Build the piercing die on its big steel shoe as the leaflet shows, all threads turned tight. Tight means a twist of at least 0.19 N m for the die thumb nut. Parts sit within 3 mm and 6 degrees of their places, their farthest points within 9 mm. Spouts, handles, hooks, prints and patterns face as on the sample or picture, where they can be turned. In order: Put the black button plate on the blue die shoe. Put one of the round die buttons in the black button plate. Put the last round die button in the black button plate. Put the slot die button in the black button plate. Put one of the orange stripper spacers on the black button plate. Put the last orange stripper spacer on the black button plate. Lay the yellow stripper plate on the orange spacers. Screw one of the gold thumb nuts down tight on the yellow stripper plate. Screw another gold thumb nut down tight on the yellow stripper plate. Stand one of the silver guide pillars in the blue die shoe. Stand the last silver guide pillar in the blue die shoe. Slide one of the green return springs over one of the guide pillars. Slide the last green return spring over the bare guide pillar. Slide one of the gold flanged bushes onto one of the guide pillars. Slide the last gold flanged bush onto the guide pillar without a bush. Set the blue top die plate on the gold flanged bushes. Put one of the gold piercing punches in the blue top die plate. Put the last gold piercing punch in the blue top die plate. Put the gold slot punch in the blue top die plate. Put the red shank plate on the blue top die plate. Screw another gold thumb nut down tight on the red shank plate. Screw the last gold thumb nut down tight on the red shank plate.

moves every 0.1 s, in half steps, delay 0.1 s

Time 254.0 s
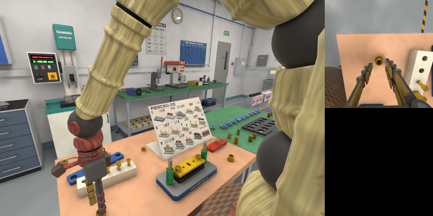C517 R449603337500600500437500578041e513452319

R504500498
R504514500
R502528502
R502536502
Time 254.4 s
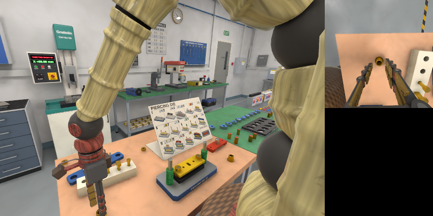C517 R449605337500600500437500578041e512453319

R502532500
R504522500
R504512498
hold
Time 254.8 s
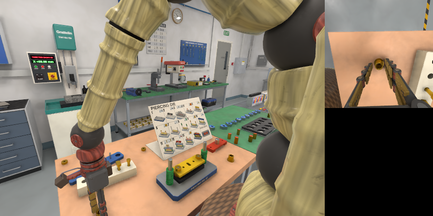C517 R449612337501600500437500578041e508457320

hold
R502496500500500502460
hold
hold
hold
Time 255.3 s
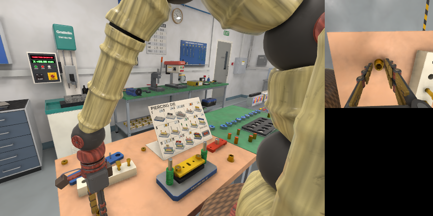C517 R449612337500600500437500578041e507457320

hold
hold
hold
hold
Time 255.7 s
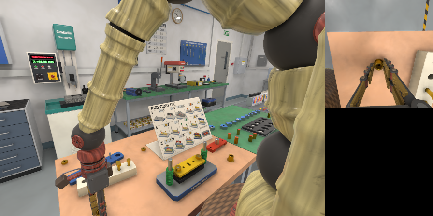C517 R449612337500600500437500578025e507457320

hold
hold
hold
hold
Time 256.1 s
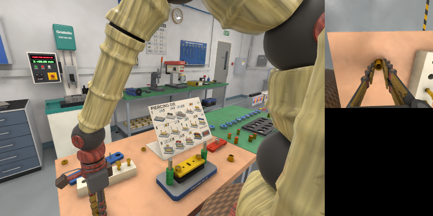C517 R449612337500600500437500578024e507457320

R506476500
R512452503
R533428516
R558422527
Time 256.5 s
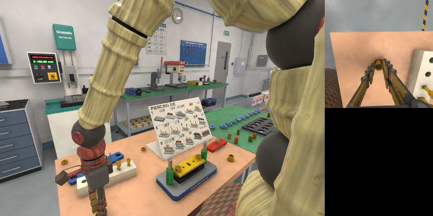C517 R449608337499600500437500578024e511454320

R574424536
R585432541500502498500
R589442545
R591448547
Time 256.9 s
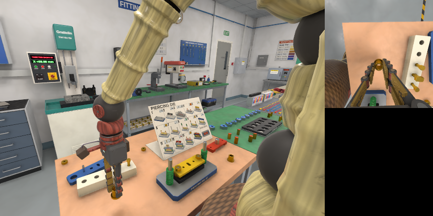C517 R463593344499600500438499578024e528445319

R593450547
R595450547502502498500
R595450547
R595452549
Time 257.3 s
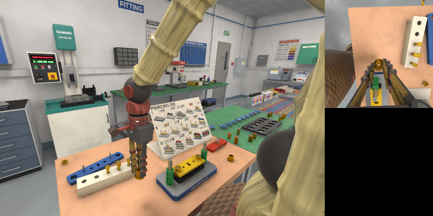C517 R482583354498600500439499579024e545439315

R595454549
R591462545502502496500
R574478536
R552496527
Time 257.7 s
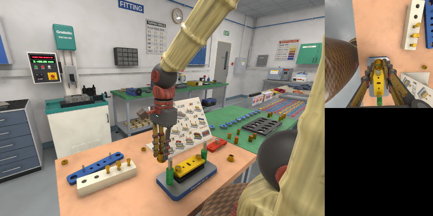C517 R501574365498600500439499580024e558436309

R529508514
R510510505
R504506500
hold
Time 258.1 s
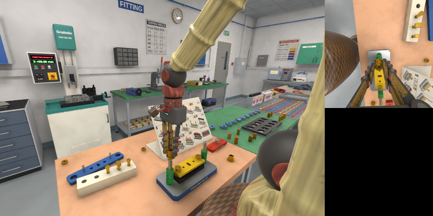C517 R508575368500600500440500580024e559436309

hold
hold
hold
hold
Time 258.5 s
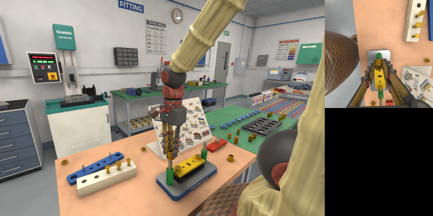C517 R508575368500600501440500580024e559436309

hold
hold
R500500500
R498506500
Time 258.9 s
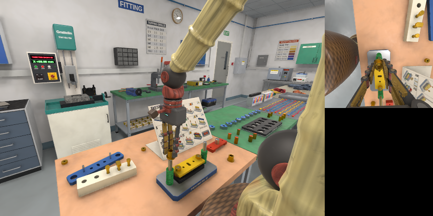C517 R508575368500600501440500580024e559436309

R500508500
R502510498
R504514498500500502500
R504520498
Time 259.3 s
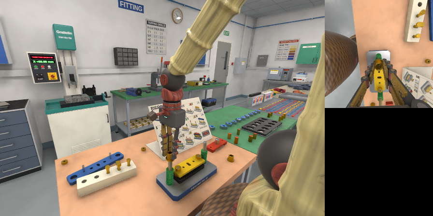C517 R507578369500600500440500580024e557437311

R504528500
R504534500
R502532498
R502528498
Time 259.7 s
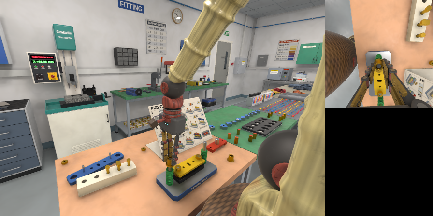C517 R507585369500600500440500580024e554438315

R504518498
R504510500
R504504500
R502502498
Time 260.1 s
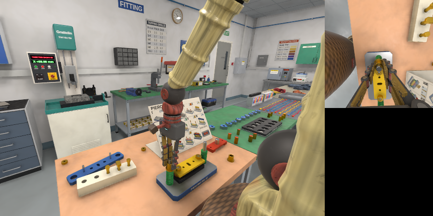C517 R507589369500600500440499580024e552439317

R502500498
hold
hold
R504502500498500500512
hold
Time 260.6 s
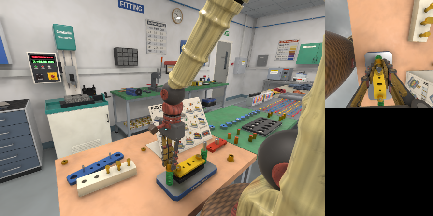C517 R507589368500600500440500580024e551439318

hold
hold
hold
R502500498
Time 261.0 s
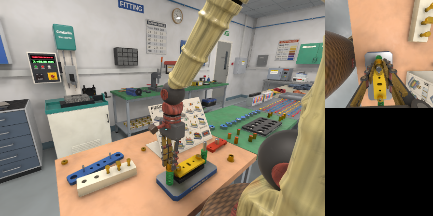C517 R507590369500600500440500580029e551439318

hold
hold
R504484498
R504464500
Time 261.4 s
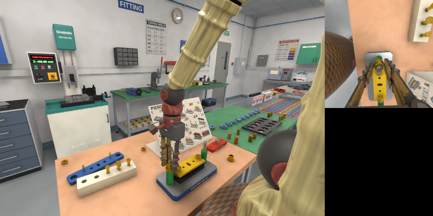C517 R507589368500600499440500580036e551440318

R512440501
R530422506
R557426511500500500506
R583452517
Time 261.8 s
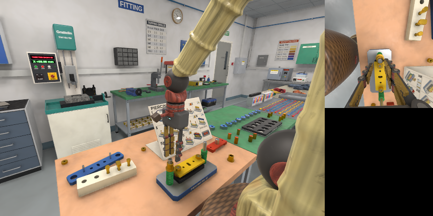C517 R511577369499600500440500580036e558437311

R601486522500498498500
R608510526500498498500
R608524526
R606530528
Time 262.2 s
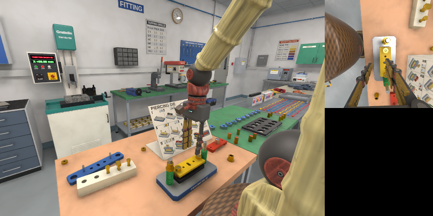C517 R531575374498600500439499579042e563436303

R604530532
R600530538502498498500
R599532544
R595532551
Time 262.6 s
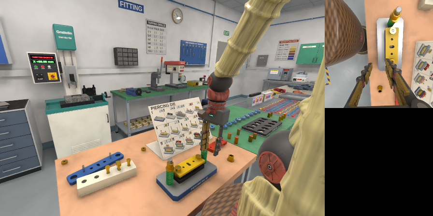C517 R552581382498600500438499579042e562437309

R593532557500498496500
R590532563
R586532565
R582532567
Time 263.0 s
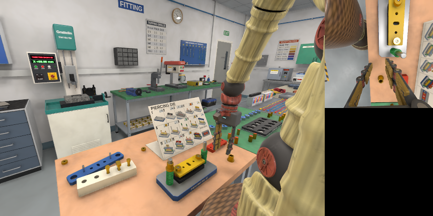C517 R571588395498600499438500578042e565440325

R580534567
R576536566
R563538556502498498500
R544536539
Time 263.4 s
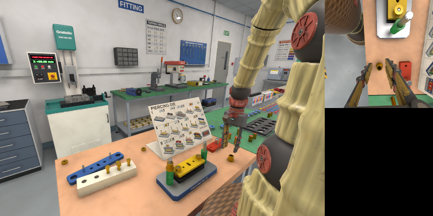C517 R586595410498600499438500578042e572445342

R525530521
R510520507
R502512500
R500504498502500498500
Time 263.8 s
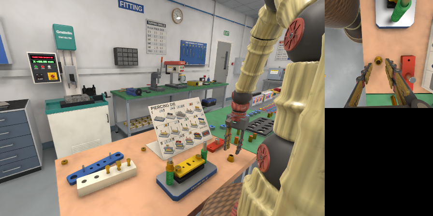C517 R591601414499600499437500578042e576450351

R500502498
hold
hold
hold
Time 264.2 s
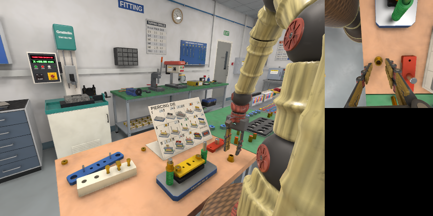C517 R591602414500600500437500578042e576451351

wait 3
R496496496
hold
R496496496
hold
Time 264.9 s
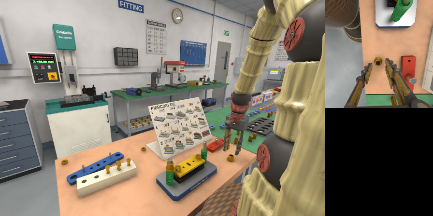C517 R591602414500600500437500578042e575451351

hold
R502516496
R502532496
R502540496
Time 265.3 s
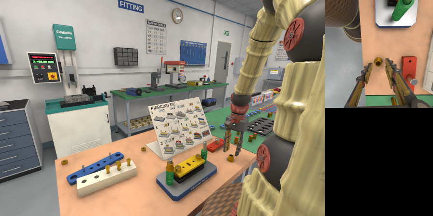C517 R591605414500600500437500578042e576451352

R500534498
R500524496
R498512496
R500504496
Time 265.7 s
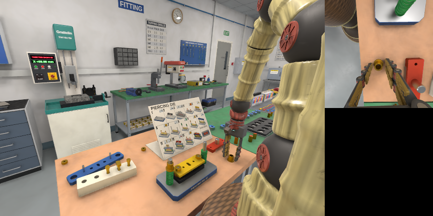C517 R591612414500600500437500578042e577455357

hold
hold
R498496498502500500460
R498496498502500500460
R500496496500500500460
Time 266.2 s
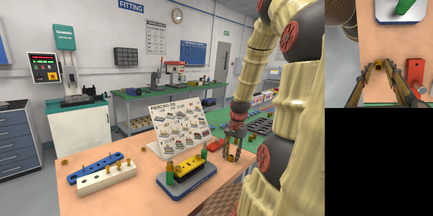C517 R591612414500600500437500578042e577456357

R500498496
hold
R500496498500500500460
R500496498
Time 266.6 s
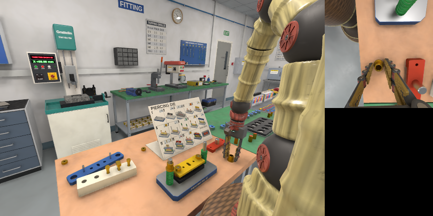C517 R591612414500600500437500578033e577456357

hold
hold
hold
hold
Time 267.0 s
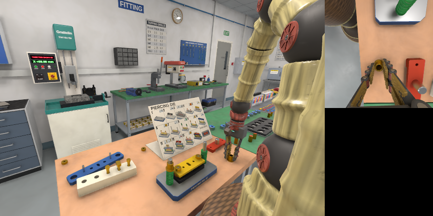C517 R591612414499600500437500578024e577456358

hold
R498474498
R498450496
R492420496
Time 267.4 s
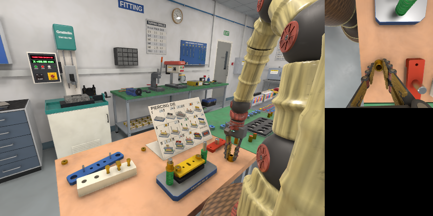C517 R591611414499600500437500578024e577455357

R484402493500502500500
R469394490
R455398485
R439410480498502500500
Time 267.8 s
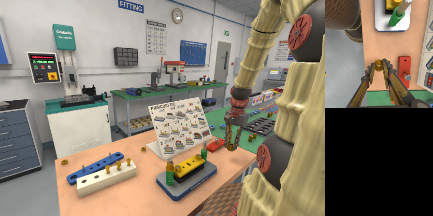C517 R588593412500600501438499578024e572446343

R422424476
R410442471498502502500
R402456470
R400466468500502502500
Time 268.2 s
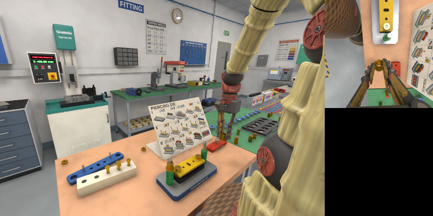C517 R573577408500600500439500579024e565439329

R402474470
R424490474
R449506483
R475514491
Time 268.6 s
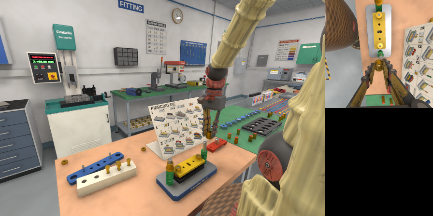C517 R553572402501600501439500579024e561437321

R494512496
hold
R502500498
hold
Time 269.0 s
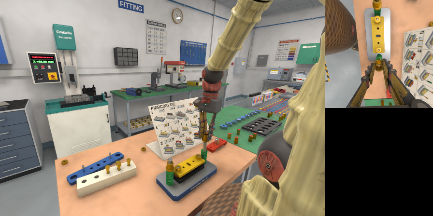C517 R550575401500600500439500580024e561437322

hold
hold
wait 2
R504496500
hold
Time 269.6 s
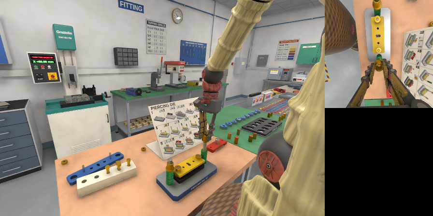C517 R550575401500600500439500580024e561438322

hold
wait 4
R500502500
R498508500
R498512500
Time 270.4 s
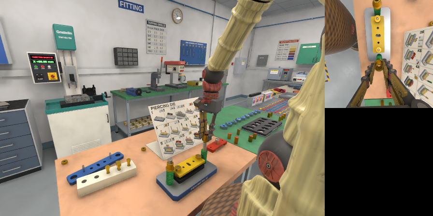C517 R551576401500600500439500580024e561438323

R500514500
R502524498
R502536496500500502500
R502540498
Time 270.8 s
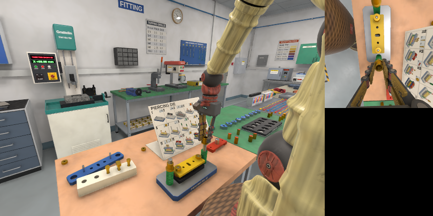C517 R550580401500600500439500580024e560439326

R502538498
R502528498
R502516496
R502506498
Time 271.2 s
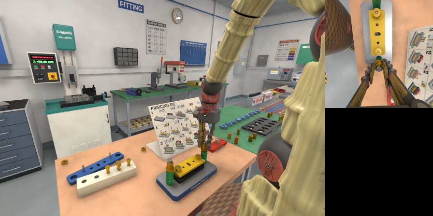C517 R550588401499600500439500580024e560441332

hold
R500500498
hold
hold
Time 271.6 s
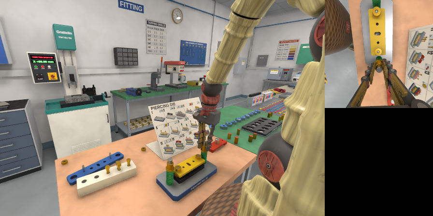C517 R550589401499600500439500580024e560442332

R502502498500500500512
hold
hold
hold
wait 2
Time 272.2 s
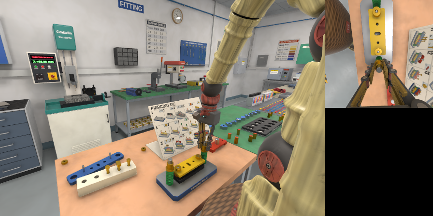C517 R550589401499600500439500580026e560442333

R500496498
hold
R500484498
R502466498
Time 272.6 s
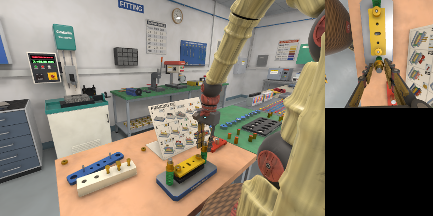C517 R550590401499600500439500580036e560442333

R492442498
R478422497
R450424499500498500538
R422446499
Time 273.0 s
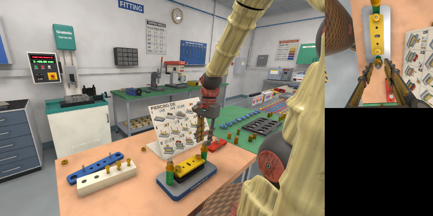C517 R548579401499600500439499579036e560438325

R402476500498496500500
R394498500498494500500
R392510498
R394518496500496502500
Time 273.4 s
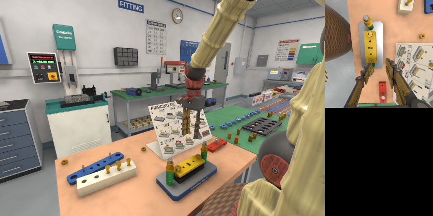C517 R529573401500600500437500578048e556438324

R396520496500494504500
R396522498500494504500
R396522498500496502500
R394522498500496502500
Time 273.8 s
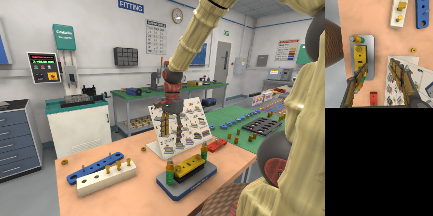C517 R507577400500600500434500575074e548440331

R394522498500496504500
R396522498500494504500
R396522498
R396522500500496502500
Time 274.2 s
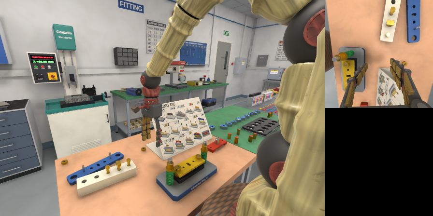C517 R485582399501600500432501573074e536445337

R396522500500496502500
R396522498500494504500
R396522498500494504500
R396522498
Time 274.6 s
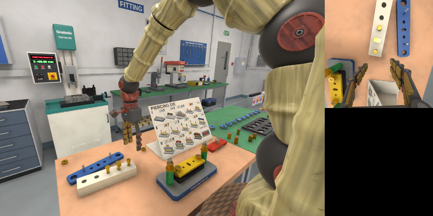C517 R462587399501600500430501571074e522451343

R396524498500496502500
R396524498500494502500
R398526500
R400528500
